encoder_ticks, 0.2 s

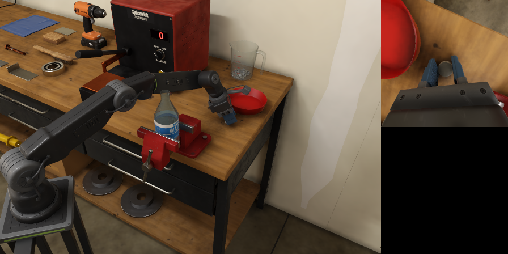R joints -28 69 39 -22 53 -129, 657 238 27, 45 -10 -89, -22 -97 0, 31. Camera 277 -686 767, 19 76 -62, 97 -24 0
1727,2830,2488,1793,2655,586,31

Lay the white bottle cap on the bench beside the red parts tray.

1727,2834,2491,1791,2649,589,46
